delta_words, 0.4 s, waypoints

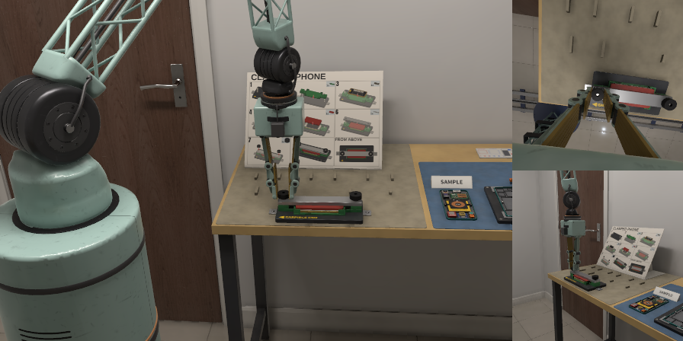R 27 729 1442, 0 100 0, 99 0 -14, 30. Base. Camera 801, -3 42 91, 100 6 0

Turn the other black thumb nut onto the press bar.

R cw 24 open 10 B500500500
